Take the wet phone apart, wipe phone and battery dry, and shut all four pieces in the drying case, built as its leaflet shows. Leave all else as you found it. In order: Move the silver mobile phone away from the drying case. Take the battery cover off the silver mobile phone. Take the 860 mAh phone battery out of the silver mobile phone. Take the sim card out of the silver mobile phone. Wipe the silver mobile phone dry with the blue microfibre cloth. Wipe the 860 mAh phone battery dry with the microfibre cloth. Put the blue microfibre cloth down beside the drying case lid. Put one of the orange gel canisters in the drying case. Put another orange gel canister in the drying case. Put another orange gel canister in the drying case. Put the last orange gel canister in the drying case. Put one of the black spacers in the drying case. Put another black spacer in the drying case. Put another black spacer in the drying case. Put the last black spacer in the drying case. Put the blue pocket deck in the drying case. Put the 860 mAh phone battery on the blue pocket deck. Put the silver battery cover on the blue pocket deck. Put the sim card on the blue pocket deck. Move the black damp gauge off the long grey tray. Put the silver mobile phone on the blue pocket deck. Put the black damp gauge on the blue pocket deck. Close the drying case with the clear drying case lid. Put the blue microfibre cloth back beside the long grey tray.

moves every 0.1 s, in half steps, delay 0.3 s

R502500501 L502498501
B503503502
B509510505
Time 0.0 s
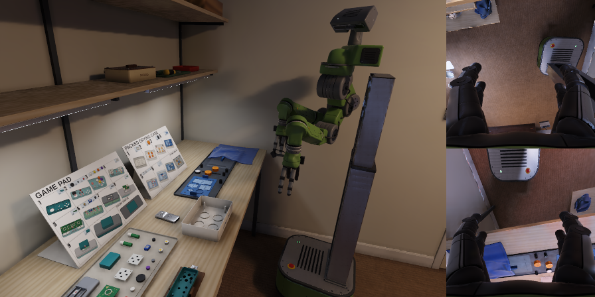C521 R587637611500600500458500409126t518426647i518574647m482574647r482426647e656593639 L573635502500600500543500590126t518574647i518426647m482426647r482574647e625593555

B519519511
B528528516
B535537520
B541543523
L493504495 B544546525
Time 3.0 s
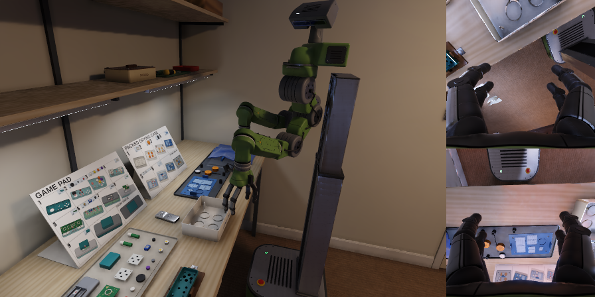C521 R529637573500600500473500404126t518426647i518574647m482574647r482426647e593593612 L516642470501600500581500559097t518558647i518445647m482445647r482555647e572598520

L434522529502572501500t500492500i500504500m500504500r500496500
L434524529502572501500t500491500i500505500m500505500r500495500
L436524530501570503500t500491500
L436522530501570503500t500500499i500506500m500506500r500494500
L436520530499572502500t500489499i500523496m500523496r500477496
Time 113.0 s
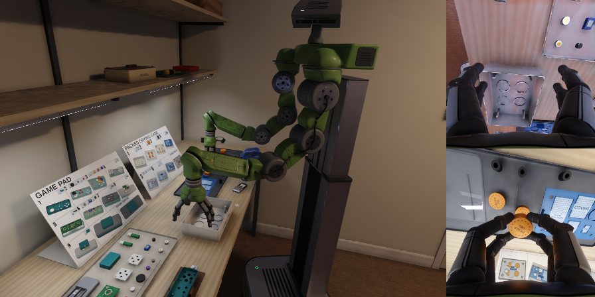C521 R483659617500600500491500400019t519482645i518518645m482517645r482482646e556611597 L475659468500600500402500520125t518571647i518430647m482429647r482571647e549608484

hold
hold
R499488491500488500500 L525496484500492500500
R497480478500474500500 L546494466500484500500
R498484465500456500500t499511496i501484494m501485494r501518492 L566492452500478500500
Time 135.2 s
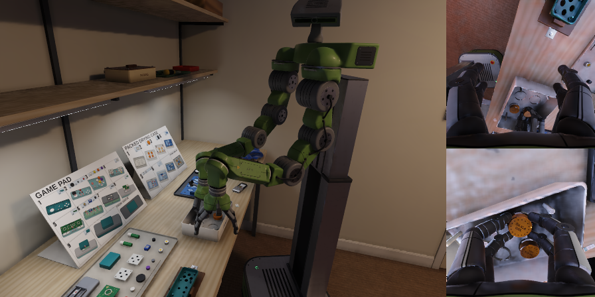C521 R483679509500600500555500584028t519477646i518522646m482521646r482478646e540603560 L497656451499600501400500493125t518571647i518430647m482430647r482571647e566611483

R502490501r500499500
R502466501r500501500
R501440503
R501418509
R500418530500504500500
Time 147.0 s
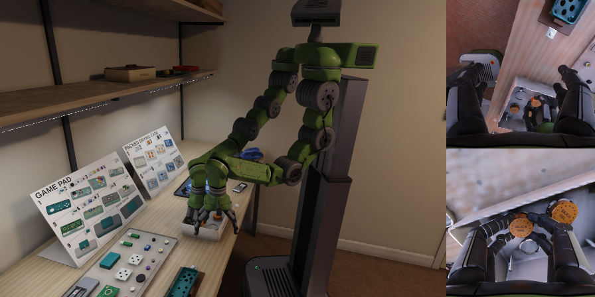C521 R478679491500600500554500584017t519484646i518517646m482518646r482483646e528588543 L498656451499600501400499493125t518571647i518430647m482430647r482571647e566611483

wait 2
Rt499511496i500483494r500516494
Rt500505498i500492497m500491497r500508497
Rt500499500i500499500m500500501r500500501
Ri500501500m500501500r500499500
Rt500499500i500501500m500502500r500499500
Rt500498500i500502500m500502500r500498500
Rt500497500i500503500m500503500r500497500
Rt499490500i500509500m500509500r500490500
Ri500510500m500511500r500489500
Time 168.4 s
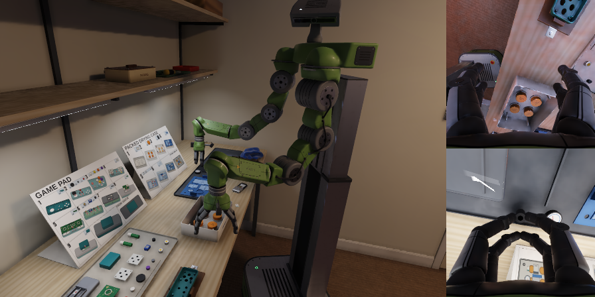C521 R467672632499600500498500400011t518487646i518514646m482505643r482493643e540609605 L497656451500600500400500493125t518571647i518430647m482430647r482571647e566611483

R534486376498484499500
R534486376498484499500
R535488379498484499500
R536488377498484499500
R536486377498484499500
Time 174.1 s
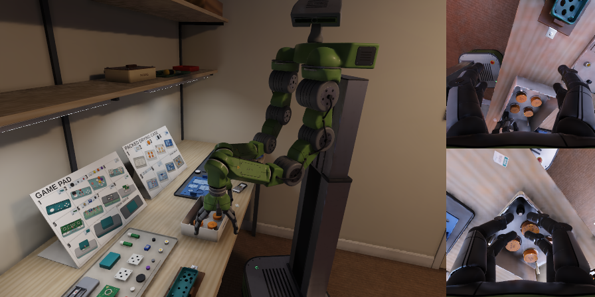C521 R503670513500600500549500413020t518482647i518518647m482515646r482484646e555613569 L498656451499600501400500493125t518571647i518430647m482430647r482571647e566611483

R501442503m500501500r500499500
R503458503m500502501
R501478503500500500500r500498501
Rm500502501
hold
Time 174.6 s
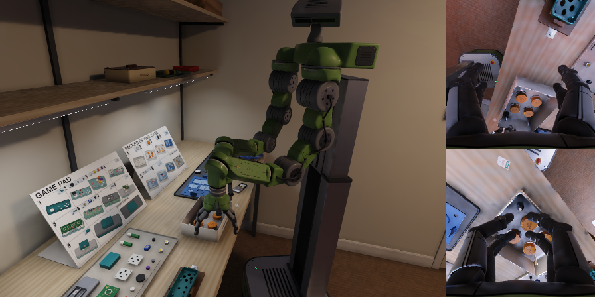C521 R503660513500600500549500413021t518482647i518518647m482516646r482483646e555611569 L498656451499600501400500493125t518571647i518430647m482430647r482571647e566611483

R502498501
B500499499
B497494491
B492485477
B486474460
B482465446
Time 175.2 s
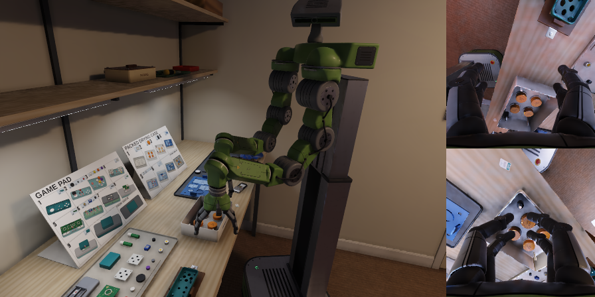C521 R503659514500600500549500413021t518482647i518518647m482518647r482482647e555611570 L497656451499600501400500493125t518571647i518430647m482430647r482571647e565611485

B478459436
B476456431
B475455430
B477458434
B480464443
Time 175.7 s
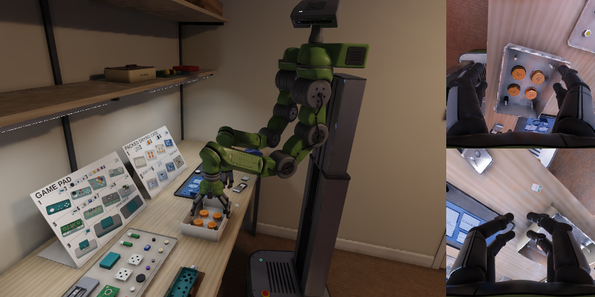C521 R507659549500600500533500406021t518482647i518518647m482518647r482482647e570611597 L490656488500600501401500511125t518571647i518430647m482430647r482571647e564611511

B485473456
B490482472
hold
hold
hold
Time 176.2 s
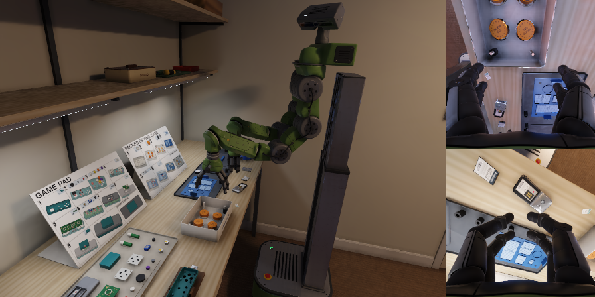C521 R520658587500600500513500401021t518482647i518518647m482518647r482482647e589611619 L491655532499600500405499531125t518571647i518430647m482430647r482571647e566611536

hold
hold
hold
hold
hold
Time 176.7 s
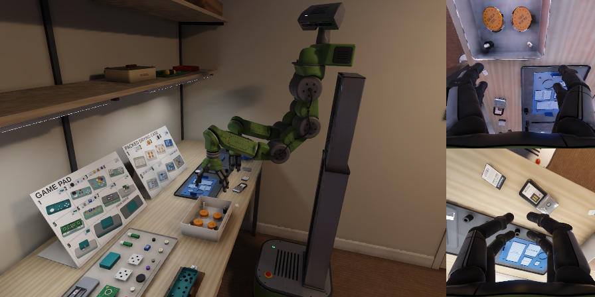C521 R519659587500600500512500401021t518482647i518518647m482518647r482482647e589611619 L490657532500600501405500532125t518571647i518430647m482430647r482571647e566611536

hold
R501500504 L501500504t500499500
R510498531 L507502532t500494500i500505500m500506500r500494500
R522496563 L516504567t500488500i500511500m500512500r500489500
R531494590 L525506596t500489500i500511500m500511500r500489500
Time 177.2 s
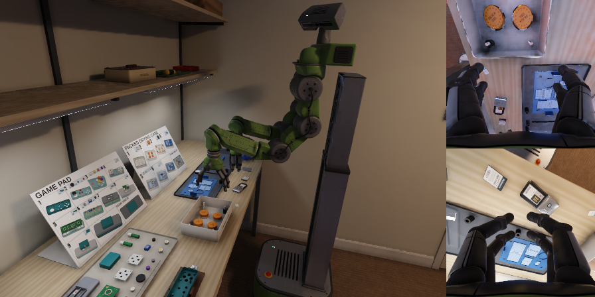C521 R520659588500600500512500401021t518482647i518518647m482518647r482482647e589611619 L491656533500600501405500531125t518571647i518430647m482430647r482571647e566611536

R536494607 L526508609t500492499i500510499m500511499r500489499
R535496610 L526510616t500495500i500510500m500511500r500489500
R533498610 L524512615t500496500i500511500m500512500r500489500
R533496608 L523512613t500495500i500512500m500512500r500488500
R533496608 L523512613t500493500i500511500m500512500r500488500
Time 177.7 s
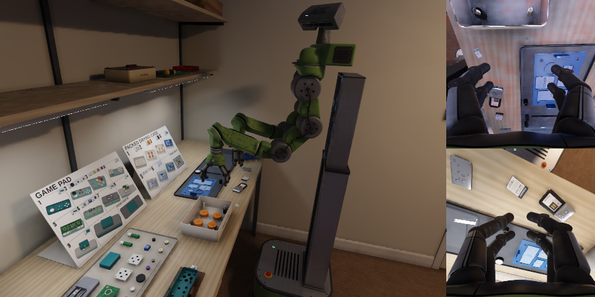C521 R526658608500600499512500401021t518482647i518518647m482518647r482482647e600613628 L496658554500600500405500532098t518557647i518443647m482444647r482556647e570611541

R533496610 L523510614t500492500i500511500m500512500r500488500
R533496608 L524512615t500491500i500512500m500512500r500488500
R532496599 L524510615t500491500i500512500m500512500r500488500
R526496586 L526510616t500491500i500512500m500512500r500488500
R519498564 L525510613500500500500t500490500i500512500m500512500r500488500
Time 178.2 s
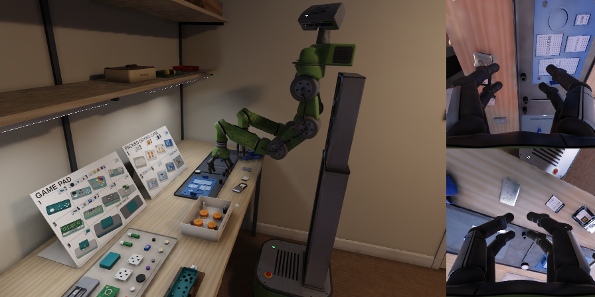C521 R534657637500600499512499401021t518482647i518518647m482518647r482482647e610613633 L501661584500600500405500532072t518548647i518460647m482462647r482539647e568610549

R513498541 L524512611t500488500i500511500m500505500r500493500
R508500520 L519514596t500488500i500506500m500505500r500495500
L516518574t500487500i500504500m500503500r500496500
L510520542t500498499i500504499m500505499r500495499
L505518515t500496498i500510497m500510497r500490497
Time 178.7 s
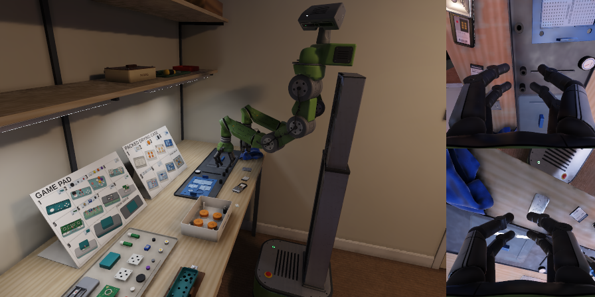C521 R540656654500600500512500401021t518482647i518518647m482518647r482482647e612612634 L508665614500600499405500532039t518532647i518477647m482476647r482524647e563607563

L502510501t500499500i500501500m500501500r500499500
Lt500494499i500504499m500503499r500497499
R501498498 Lt500492499i500506498m500505498r500494498
Lt500498501i500496501m500497501r500503501
hold
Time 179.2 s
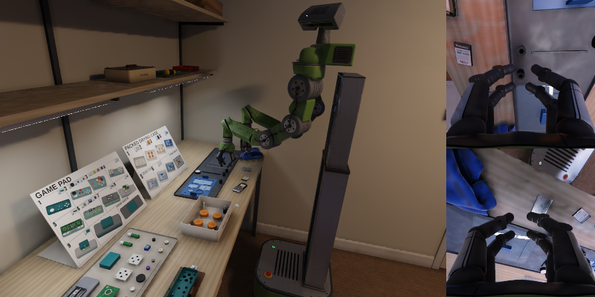C521 R540656655500600500512500401021t518482647i518518647m482518647r482482647e612612634 L509669622500600499405500532024t518523646i518483646m482483645r482517646e562606566

L501500498i500493502
Lt500501500
hold
R501498496
L501498496
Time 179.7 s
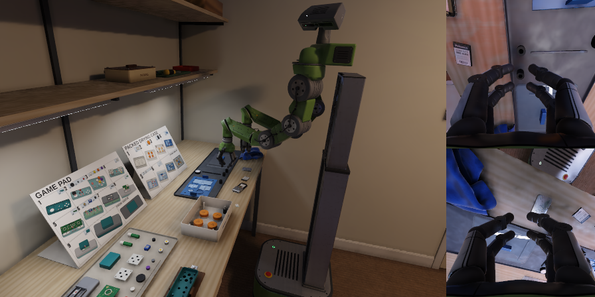C521 R540656655500600500512500401021t518482647i518518647m482518647r482482647e612612634 L509669622500600500405500532024t518520647i518480647m482480646r482520647e562606566

hold
hold
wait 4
L499516496
L499532496
L501536496503498499500
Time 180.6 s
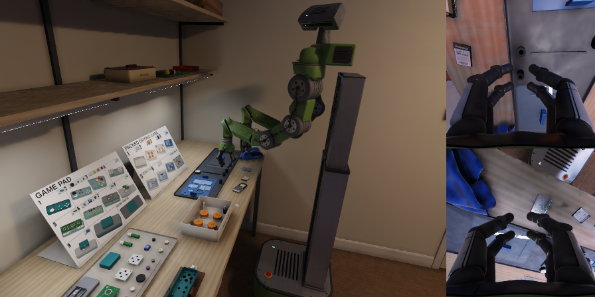C521 R540656654500600500512500401021t518482647i518518647m482518647r482482647e612612634 L509669622500600500405500532025t518521647i518480647m482480646r482520647e562606565

L501528498
L501520498500500500500
L501512498
hold
hold
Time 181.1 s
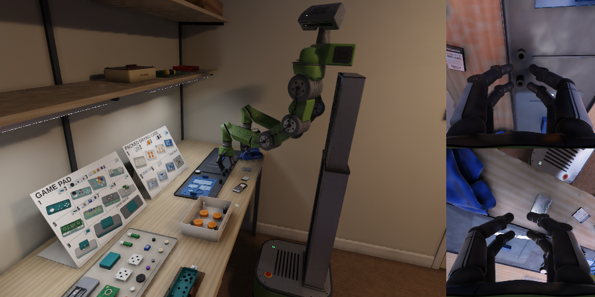C521 R540656654500600500512500401021t518482647i518518647m482518647r482482647e612612634 L509677621501600500405500531025t518521647i518480647m482480646r482520647e562608565

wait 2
Lt500497500i500503500m500503500r500497500
Lt500495500i500505500m500505500r500495500
Lt500495500i500505500r500495500
Lt500495500i500505500m500505500r500495500
Lt500495500i500505500m500505500r500495500
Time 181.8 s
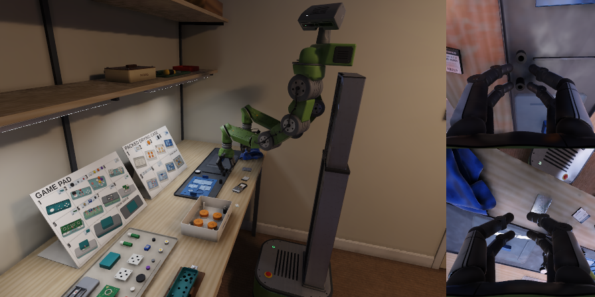C521 R540656654500600500512500401021t518482647i518518647m482518647r482482647e612612634 L509678621500600500405500531023t518519647i518481647m482481647r482519647e562608565

Lt500498499i500504498m500505498r500495498
L503500499t500495497i500509496m500510495r500489495
Lt500492495i500513493m500516492r500484492
Li500511495m500516493r500484493
Lt500496498
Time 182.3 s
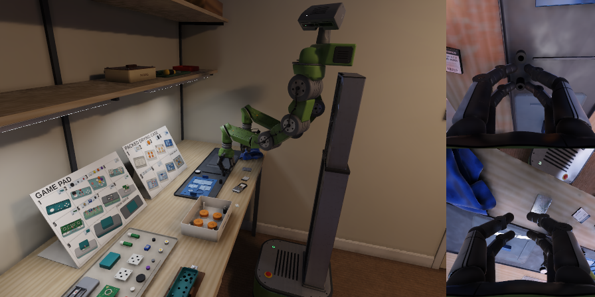C521 R540656654500600500512500401021t518482647i518518647m482518647r482482647e612612634 L509678621500600500405500531008t518512646i518488646m482485647r482515647e562608565

Lt500500501i500501500m500511496r500489496
Lt500505502i500493503m500503499r500497499
hold
Lt500501501i500498501m500507498r500493498
Lt500495498i500507497m500514495r500487495
Lt500493497i500511495m500516493r500484493
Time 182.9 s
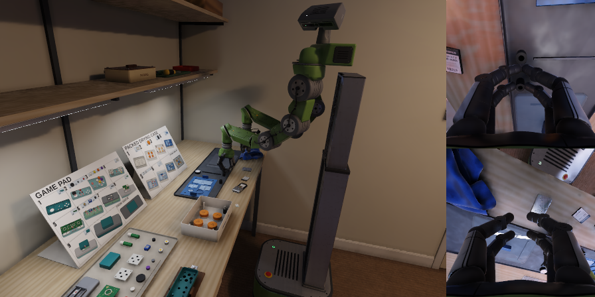C521 R540656654500600500512500401021t518482647i518518647m482518647r482482647e612612634 L509678621500600500405500531004t518511645i518491644m482485646r482515646e562608565

hold
L501494498i500505498m500515494
L499468496t500503501i500496502m500506498r500494498
L498444487500498500500t500505502i500493503m500503499r500497499
L492440450500490500500
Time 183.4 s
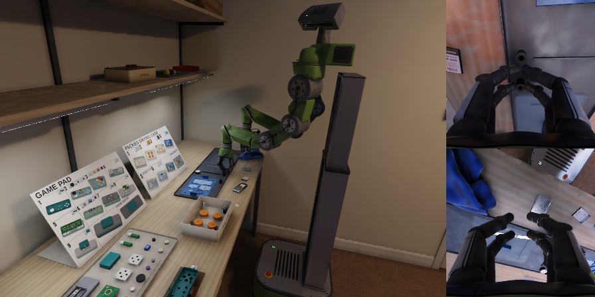C521 R540656654500600500512500401021t518482647i518518647m482518647r482482647e612612634 L509677621500600500405500531000t518508643i518495642m482486646r482514646e562608565

L486454410500480500500t500499500i500501500m500509497r500490497e518512451
L481470381500472500500t500493497i500510496m500516494r500484494e522518440
R501498496 L479482369500470500500i500511495
L478490367499470497500t500495498
L477492368498470499500t500499500i500501499m500511496r500489496
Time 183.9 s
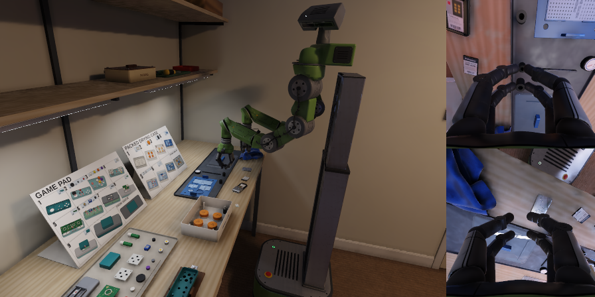C521 R540656654500600500512500401021t518482647i518518647m482518647r482482647e612613634 L506665605499600501402499519000t518509644i518493644m482486646r482514646e566609556

L477490370498470499500t500505502i500493503m500503499r500497499
L479490369498470499500i500493502
L479490369498470499500t500502501i500497501m500506498r500494498
L479490369498470499500t500495498i500506497m500512495r500487495
L479490369497470501500t500492496i500511495m500516493r500484493
